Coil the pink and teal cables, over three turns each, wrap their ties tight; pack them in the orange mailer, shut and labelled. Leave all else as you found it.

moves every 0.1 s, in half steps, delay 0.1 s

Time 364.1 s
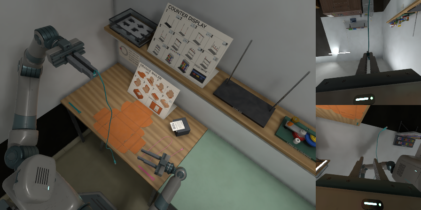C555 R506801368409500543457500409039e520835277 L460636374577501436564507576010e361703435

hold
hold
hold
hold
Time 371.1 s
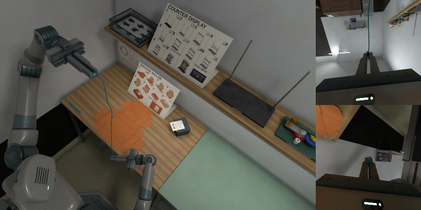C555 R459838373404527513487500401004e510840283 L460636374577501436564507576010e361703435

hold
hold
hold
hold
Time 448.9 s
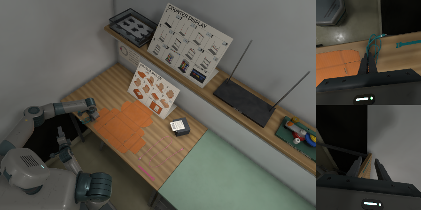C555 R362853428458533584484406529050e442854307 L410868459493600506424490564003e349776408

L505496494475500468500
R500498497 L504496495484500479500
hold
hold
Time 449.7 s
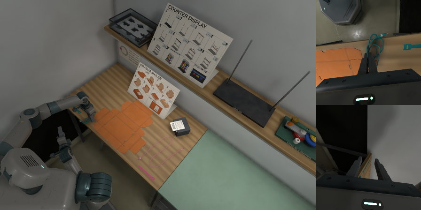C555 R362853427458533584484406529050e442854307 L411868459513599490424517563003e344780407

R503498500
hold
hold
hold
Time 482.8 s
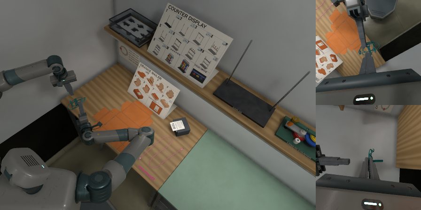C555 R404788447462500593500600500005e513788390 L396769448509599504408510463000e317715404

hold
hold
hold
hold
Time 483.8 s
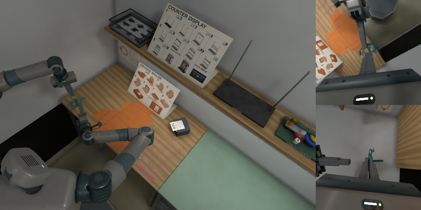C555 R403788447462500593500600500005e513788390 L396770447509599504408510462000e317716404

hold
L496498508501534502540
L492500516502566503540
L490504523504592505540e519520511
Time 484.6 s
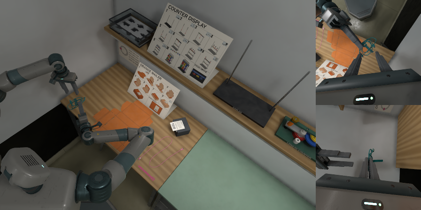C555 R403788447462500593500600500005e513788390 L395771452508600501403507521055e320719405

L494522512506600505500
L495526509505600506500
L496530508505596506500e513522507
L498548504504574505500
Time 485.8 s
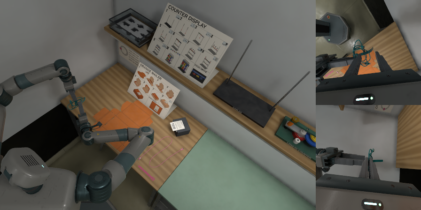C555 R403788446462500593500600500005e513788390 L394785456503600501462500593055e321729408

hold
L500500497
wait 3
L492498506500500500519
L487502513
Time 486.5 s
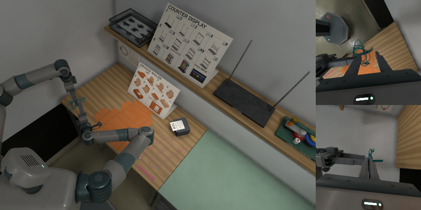C555 R403788447462500593500600500005e513788390 L394785456503600501462500593057e322729408

L488512514
L495524506
L498536501
L500542497
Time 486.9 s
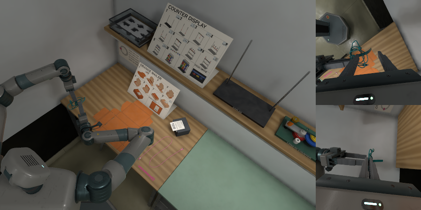C555 R403788447462500593500600500005e513788390 L393788458503600501462501593074e322731408

L499544498
L498548501
L498550501e502526503
L498550501
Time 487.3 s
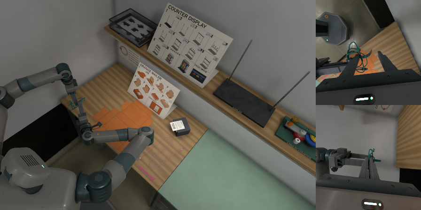C555 R403788446462500593500600500005e513788390 L393796459503600501462501593074e321735409

L500550500
L500548500
L500534497
hold
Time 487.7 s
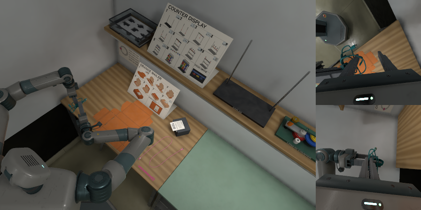C555 R403788447462500593500600500005e513788390 L393805459503600501462501593074e321740409

hold
hold
hold
hold
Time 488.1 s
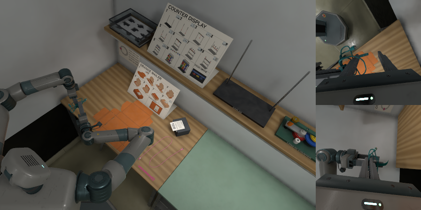C555 R403788446462500593500600500005e513788390 L393806459503600501462500593074e321741409

hold
hold
hold
hold
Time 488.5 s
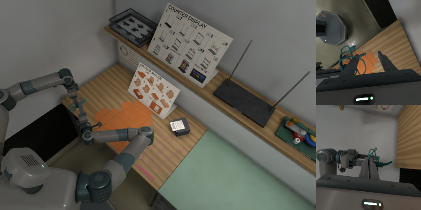C555 R403788447462500593500600500005e513788390 L393806459503600501462500593074e321741409

hold
L499498498
hold
hold
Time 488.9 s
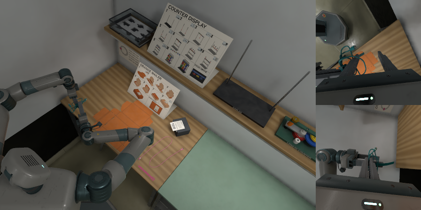C555 R403788447462500593500600500005e513788390 L393806459503600501462500593074e321741409

L499496498
L497484502
L494468505
L494452505
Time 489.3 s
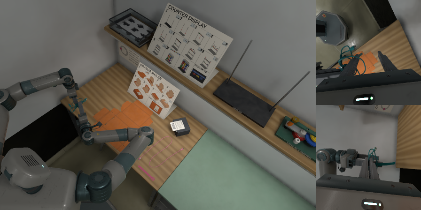C555 R403788447462500593500600500005e513788390 L393805460503600501462500593074e321741409

L494444502
L496438501
L497434500
L498432497e514460499
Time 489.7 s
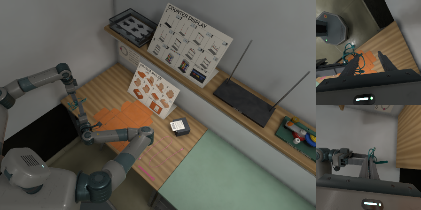C555 R403788447462500593500600500005e513788390 L392795461503600501462500593074e321737409

L499430493
L498430491
L498434491
L498454494
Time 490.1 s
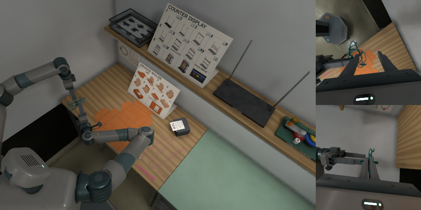C555 R403788447462500593500600500005e513788390 L392784460503600501462500593074e322729408

L499476496
hold
hold
hold
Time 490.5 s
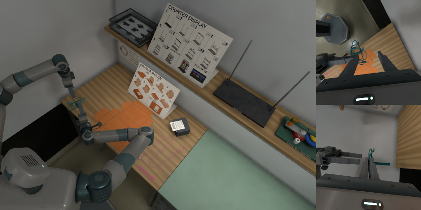C555 R403788447462500593500600500005e513788390 L392780460503600501462500593074e323727408

L498498497
hold
hold
hold
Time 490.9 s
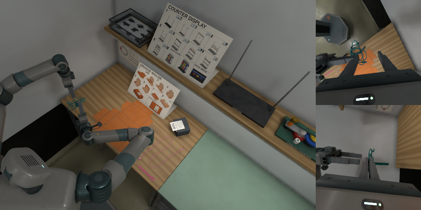C555 R403788447462500593500600500005e513788390 L392780460503600501462500593074e323727408

hold
hold
hold
hold
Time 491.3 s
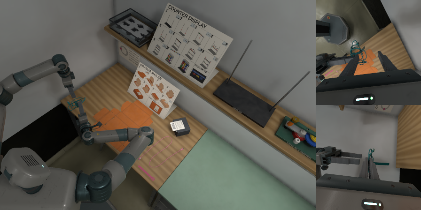C555 R403788447462500593500600500005e513788390 L392780460503600501462500593074e323727408

hold
hold
hold
hold
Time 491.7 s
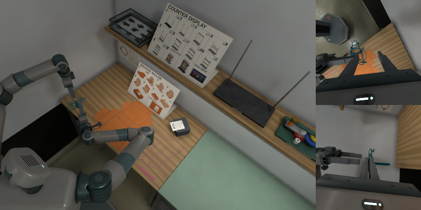C555 R403788447462500593500600500005e513788390 L392780460503600501462500593074e323727408

hold
hold
hold
hold
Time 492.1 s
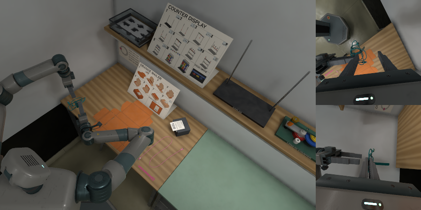C555 R403788447462500593500600500005e513788390 L392780460503600501462500593074e323727408

hold
hold
L496500501488500494496
L492504503474500490500
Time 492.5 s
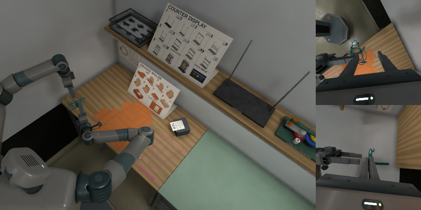C555 R403788447462500593500600500005e513788390 L392780460503600501462501593073e323727408

L492512503463500485500
L496518501462500484500
L499524496462500484500
L498526491462500484500
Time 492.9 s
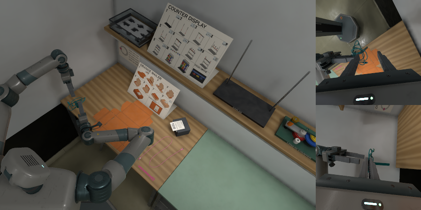C555 R403788447462500593500600500005e513788390 L391782461512597480463523590070e328731409

L500530490461500485500
L502534486462500484500
L507540479470500488500
R500498497 L509544470480500490500
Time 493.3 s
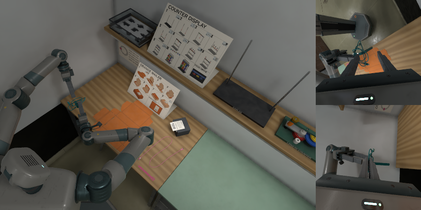C555 R403788447462500593500600500005e513788390 L391787460521588458467547582070e339738411

L510542467489500496500
L508534471
L506530475e484518499
L507526479
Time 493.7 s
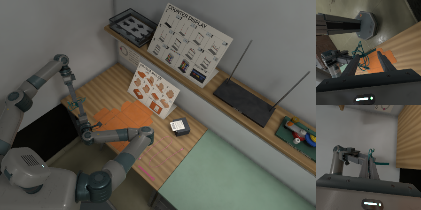C555 R403788446462500593500600500005e513788390 L393795455523585452468553578070e339745412

L507528479
L507526479
L503518485
hold
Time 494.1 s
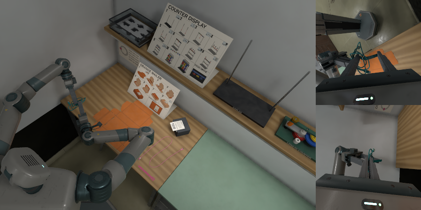C555 R403788446462500592500600500005e513788390 L394800452523585452468553578070e335747411

L501500494
hold
hold
hold
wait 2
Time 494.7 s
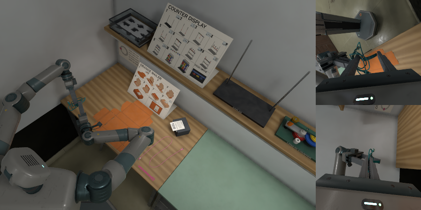C555 R403788446462500593500600500005e513788390 L395800452523585452468553578070e334748411

L496498495
hold
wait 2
L501510494
L502522493
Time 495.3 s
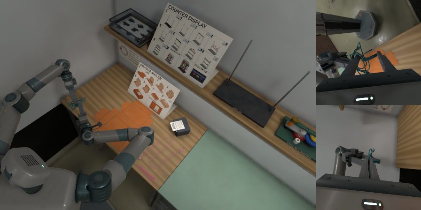C555 R403788446462500593500600500005e513788390 L394800452523585452468553578070e334748411

L504534489
L503536485
L505538481
L505536481
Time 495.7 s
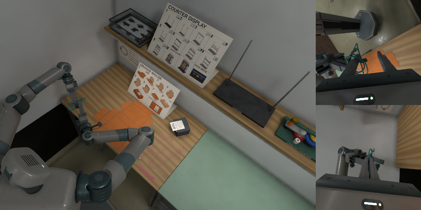C555 R403788447462500593500600500005e513788390 L395806450523585452468553578070e333752411

L505526484
hold
hold
hold
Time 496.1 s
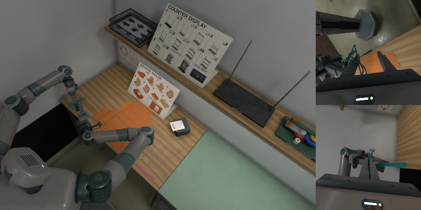C555 R403788446462500593500600500005e513788390 L396810448523585452468553578070e331755411

hold
hold
hold
hold
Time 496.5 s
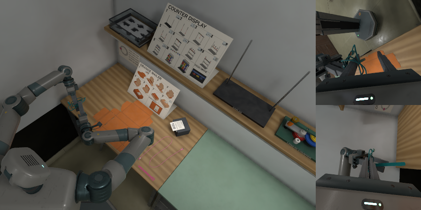C555 R403788446462500593500600500005e513788390 L396810448523585452468553578070e331755411

hold
hold
hold
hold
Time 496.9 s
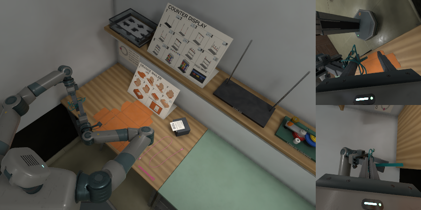C555 R403788446462500593500600500005e513788390 L396810448523585452468553578070e331755411

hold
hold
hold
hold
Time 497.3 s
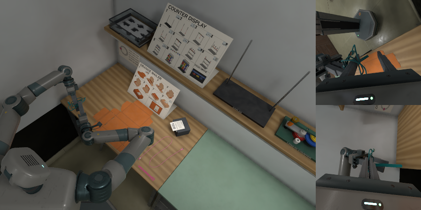C555 R403788446462500593500600500005e513788390 L396810448523585452468553578070e331755411

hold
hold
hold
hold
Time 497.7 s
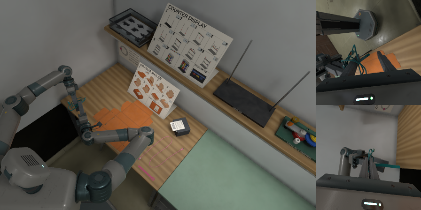C555 R403788446462500593500600500005e513788390 L396810448523585452468553578070e331755411

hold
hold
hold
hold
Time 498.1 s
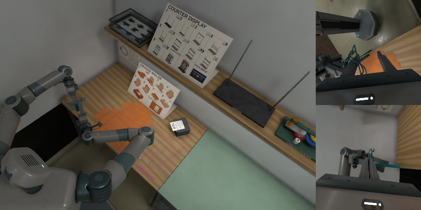C555 R403788446462500593500600500005e513788390 L396810448523585452468553578070e331755411

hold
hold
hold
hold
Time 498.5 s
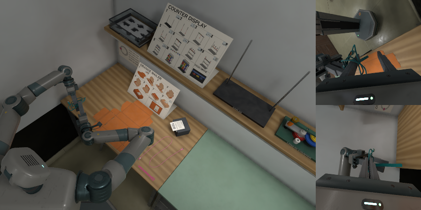C555 R403788446462500593500600500005e513788390 L396810448523585452468553578070e331755411

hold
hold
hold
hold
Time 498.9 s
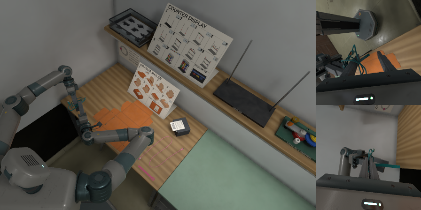C555 R403788446462500593500600500005e513788390 L396810448523585452468553578070e331755411

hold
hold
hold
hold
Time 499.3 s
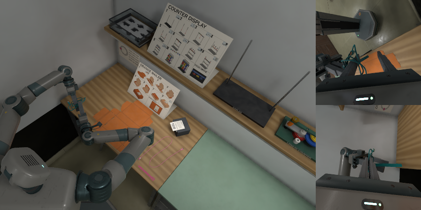C555 R403788446462500593500600500005e513788390 L396810448523585452468553578070e331755411

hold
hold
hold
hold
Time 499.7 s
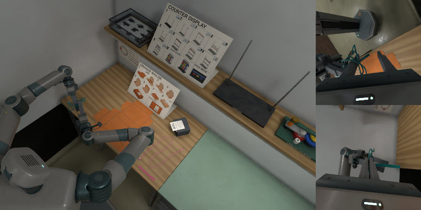C555 R403788446462500593500600500005e513788390 L396810448523585452468553578070e331755411

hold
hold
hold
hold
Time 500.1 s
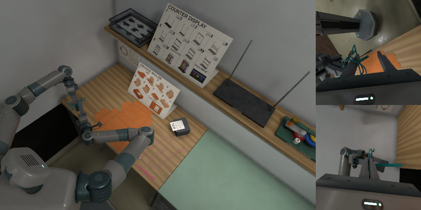C555 R403788446462500593500600500005e513788390 L396810448523585452468553578070e331755411

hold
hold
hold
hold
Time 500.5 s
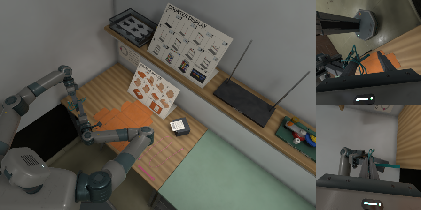C555 R403788446462500593500600500005e513788390 L396810448523585452468553578070e331755411

L495480506
L489462516
L486444524
L484438525
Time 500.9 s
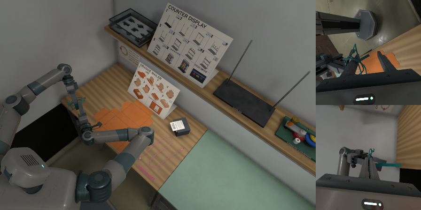C555 R403788447462500593500600500005e513788390 L395807450523585452468553578070e332754411

L482436526
L482434526
L481436528
L479440532502498499480e577446498
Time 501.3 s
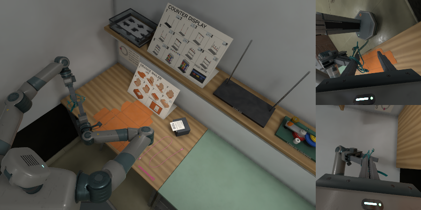C555 R403788447462500592499600500005e513788390 L393796456523585452468553578070e338747412

R509500498 L475462542514494492500
R517498499 L472486552528486481500
R523496500 L466506557538482473495
R521496501 L471516548541478468500
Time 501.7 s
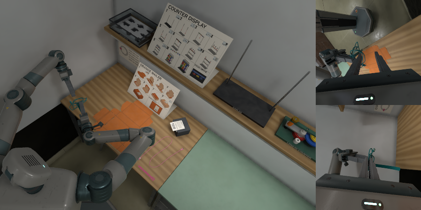C555 R406788447462500592499600500005e514788390 L389791464530587461467548582045e339740411

R522498503 L481518538543476464500
R527498502 L494526522543476461500e333560455
R531498501 L504538505544476456500
R531498501e527484486 L513550487545476450500
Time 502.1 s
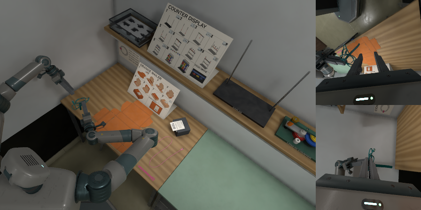C555 R410788447462500592500600500005e519786387 L386795471552585488464534587045e311747407

R523498500e518488491 L517558469545476444500
R510498500 L521556456547476440495
L528542438546478436500
L534524423545482434500
